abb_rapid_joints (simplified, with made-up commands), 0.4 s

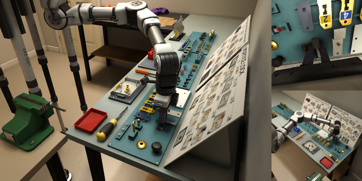R joints -22 94 102 79 84 79 122, 813 -172 22, 0 0 -100, -3 100 0, 19. Torso joints 625. Camera 967 -725 529, -36 75 -56, 91 42 -2
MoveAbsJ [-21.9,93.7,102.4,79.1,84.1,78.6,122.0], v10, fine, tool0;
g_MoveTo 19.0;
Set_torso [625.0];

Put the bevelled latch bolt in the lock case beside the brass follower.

MoveAbsJ [-23.5,95.1,101.4,81.8,83.3,79.5,121.0], v50, fine, tool0;
g_MoveTo 0.0;
